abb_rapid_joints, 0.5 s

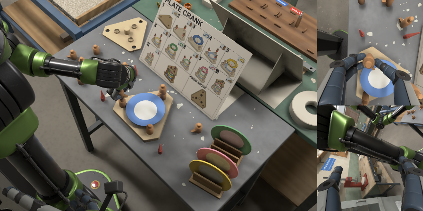R joints 57 9 128 20 115 -14, 122 -346 1420, -52 79 -32, 55 2 -84, 126, tips 0 -75 146, 12 74 147, -12 74 147. L joints -32 -15 107 -41 -79 -128, 361 154 959, -10 25 -96, 93 37 0, 17, tips 0 16 145, 12 -18 147, -12 -18 146. Torso joints 835. Base. Camera 228 -602 2019, 19 51 -84, 94 -35 0
T_ROB_R: MoveAbsJ [57.1,8.6,127.6,19.6,114.8,-13.7], vmax, fine, tool0;
T_ROB_R: g_MoveTo 126.1;
T_ROB_R: Set_thumb [0.0,-74.8,145.6];
T_ROB_R: Set_index [11.5,73.6,146.7];
T_ROB_R: Set_middle [-11.5,73.6,146.7];
T_ROB_L: MoveAbsJ [-32.0,-15.4,106.6,-40.7,-78.7,-127.9], vmax, fine, tool0;
T_ROB_L: g_MoveTo 17.3;
T_ROB_L: Set_thumb [0.0,16.3,144.9];
T_ROB_L: Set_index [11.5,-18.1,146.7];
T_ROB_L: Set_middle [-11.5,-18.0,146.2];
Set_torso [835.3];
Set_base [0.0,0.0,0.0];

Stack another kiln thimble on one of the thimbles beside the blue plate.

T_ROB_L: MoveAbsJ [-31.8,-15.7,106.6,-40.4,-77.9,-127.8], vmax, fine, tool0;
T_ROB_L: g_MoveTo 2.7;
T_ROB_L: Set_thumb [0.0,6.3,141.1];
T_ROB_L: Set_index [11.5,-9.8,143.8];
T_ROB_L: Set_middle [-11.5,-9.2,143.3];
Set_base [-0.1,0.2,0.0];
